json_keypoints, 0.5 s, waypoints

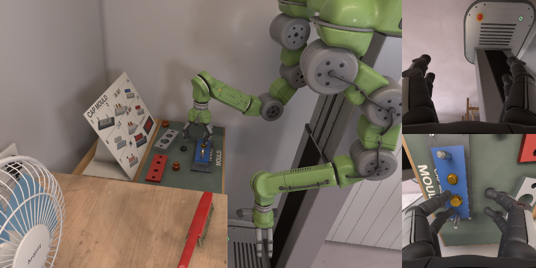R 368 -132 879, 0 0 -100, 100 -8 0, 57, tips 18 -37 146, 18 36 146, -18 36 147, -18 -36 147. L 97 190 695, -17 0 -99, 0 -100 0, 126, tips 18 74 147, 18 -74 147, -18 -74 147, -18 74 147. Base. Camera 368 857 1520, -1 -85 -53, -99 -5 10
{"right": {"points": [367.8, -132.2, 998.6, 329.8, -128.6, 878.5, 406.6, -134.7, 878.7], "thumb": [18.4, -36.8, 146.2], "index": [18.4, 36.2, 146.5], "middle": [-18.4, 36.1, 146.6], "ring": [-18.4, -36.0, 146.9]}, "left": {"points": [117.5, 189.5, 813.7, 97.0, 116.7, 695.3, 97.1, 262.8, 695.6], "thumb": [18.4, 74.0, 146.6], "index": [18.4, -74.1, 146.5], "middle": [-18.4, -74.1, 146.5], "ring": [-18.4, 74.1, 146.5]}, "base": [0.0, 0.0, 0.000]}

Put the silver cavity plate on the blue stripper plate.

{"right": {"points": [496.2, -188.7, 978.8, 445.1, -175.4, 858.8, 547.5, -201.8, 858.9], "thumb": [18.4, -50.8, 146.2], "index": [18.4, 51.2, 146.5], "middle": [-18.4, 51.1, 146.6], "ring": [-18.4, -51.0, 146.9]}, "left": {"points": [119.1, 189.3, 813.5, 98.5, 116.6, 695.1, 98.7, 262.7, 695.5]}, "base": [0.1, 0.0, 0.000]}
